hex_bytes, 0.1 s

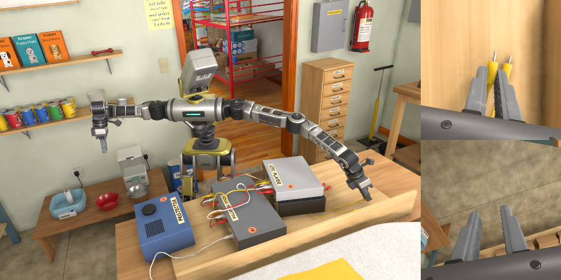R -584 630 1195, -8 99 -15, 27 -12 -96, 24. L 590 844 953, 44 89 -12, 9 -18 -98, 10. Base. Camera 897, -5 47 88, 99 10 0

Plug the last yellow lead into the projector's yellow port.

800800800800800800C797DE87174F7EE8327D4FF4800800800
